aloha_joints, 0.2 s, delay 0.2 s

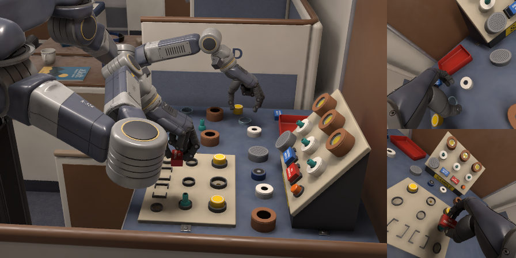R joints 21 78 -92 124 42 -102 97, 382 -32 143, 1 0 -100, 100 -1 1, 23, tips 15 28 124, 23 65 125, 7 67 125, -10 43 56, -22 42 51. L joints 68 56 -68 85 51 -68 3, 552 386 82, -1 0 -100, -100 4 1, 57, tips 15 -11 125, 24 -82 126, 7 -83 125, -10 -40 66, -22 -40 59. Torso joints 619. Base. Camera 489 -989 699, -6 89 -46, 100 7 0
[1.193, 0.972, -1.195, 1.477, 0.890, -1.180, 0.044, 0.59, 0.015, -0.011, 0.125, 0.024, -0.082, 0.126, 0.007, -0.083, 0.125, -0.010, -0.040, 0.066, -0.022, -0.040, 0.059, 0.370, 1.359, -1.599, 2.160, 0.725, -1.780, 1.695, 0.24, 0.015, 0.028, 0.124, 0.023, 0.065, 0.125, 0.007, 0.067, 0.125, -0.010, 0.043, 0.056, -0.022, 0.042, 0.051, 0.619, 0.000, 0.000, 0.000]

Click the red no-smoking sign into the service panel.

[1.199, 0.988, -1.169, 1.305, 0.947, -1.100, -0.089, 0.59, 0.015, -0.011, 0.125, 0.024, -0.083, 0.126, 0.007, -0.082, 0.125, -0.010, -0.040, 0.065, -0.021, -0.039, 0.059, 0.212, 1.271, -1.856, 2.131, 0.570, -1.752, 1.945, 0.09, 0.017, 0.046, 0.118, 0.022, 0.056, 0.122, 0.006, 0.058, 0.122, -0.010, 0.043, 0.056, -0.021, 0.042, 0.051, 0.620, 0.000, 0.000, 0.000]
